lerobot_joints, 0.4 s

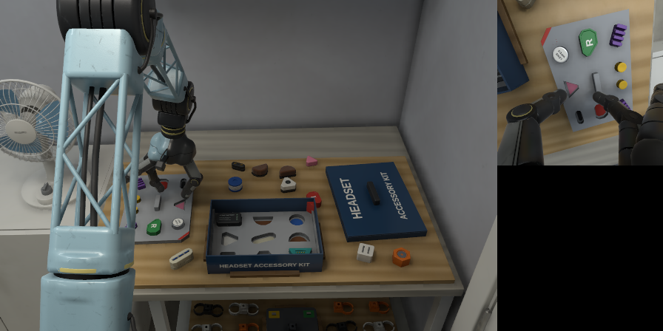R joints 17 39 2 102 9 43 -84, 704 -143 85, -2 13 -99, 46 88 11, 47, tips 0 -36 176, 30 125 157, 0 34 178, -30 125 157. Torso joints 535. Base. Camera -302 -151 943, 77 -15 -63, -22 -98 -3
{"j1.pos": 17.1, "j2.pos": 38.9, "j3.pos": 2.1, "j4.pos": 101.6, "j5.pos": 8.7, "j6.pos": 43.0, "j7.pos": -84.5, "grip.pos": 31, "thumb_x.pos": 0.0, "thumb_y.pos": -36.3, "thumb_z.pos": 176.1, "index_x.pos": 30.3, "index_y.pos": 124.9, "index_z.pos": 156.8, "middle_x.pos": 0.0, "middle_y.pos": 33.7, "middle_z.pos": 178.4, "ring_x.pos": -30.3, "ring_y.pos": 125.2, "ring_z.pos": 156.5, "t1.pos": 535.2, "forward.pos": 0.0, "left.pos": 0.0, "turn_left.pos": 0.0}

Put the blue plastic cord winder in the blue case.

{"j1.pos": 28.6, "j2.pos": 41.3, "j3.pos": 0.1, "j4.pos": 97.6, "j5.pos": 23.2, "j6.pos": 44.3, "j7.pos": -73.8, "grip.pos": 31, "thumb_x.pos": 0.0, "thumb_y.pos": -36.6, "thumb_z.pos": 176.0, "index_x.pos": 30.3, "index_y.pos": 124.8, "index_z.pos": 156.9, "middle_x.pos": 0.0, "middle_y.pos": 33.9, "middle_z.pos": 178.3, "ring_x.pos": -30.3, "ring_y.pos": 125.2, "ring_z.pos": 156.6, "t1.pos": 534.4, "forward.pos": 0.1, "left.pos": 0.0, "turn_left.pos": 0.0}
